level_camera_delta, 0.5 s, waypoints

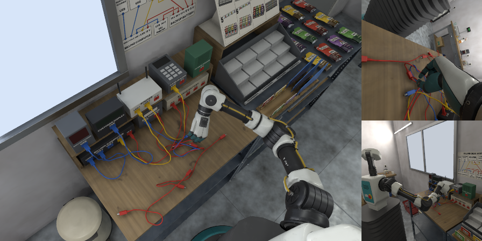R 111 1074 541, -34 94 0, 1 0 -100, 0, tips 16 38 123, 16 56 124, 6 44 73, -10 40 65, -21 39 58. Base. Camera 1967, 4 86 51, 100 -5 0

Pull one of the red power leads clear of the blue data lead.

R500513500500500500505t499495502i499506501m500500501r500501501l500500501 B500500500
